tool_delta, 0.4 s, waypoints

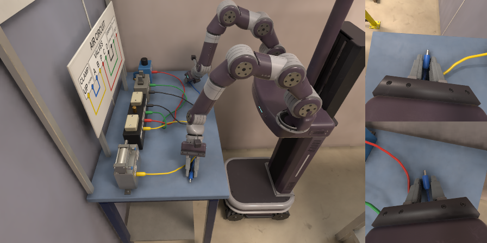R 20 769 1147, -34 74 58, 87 1 49, 27. L 20 769 494, -10 74 -67, -99 0 14, 22. Base. Camera 787, -1 70 72, 100 2 0

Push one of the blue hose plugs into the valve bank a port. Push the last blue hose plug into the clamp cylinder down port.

R499500503500500500473 L499502502499500500479 B500500500
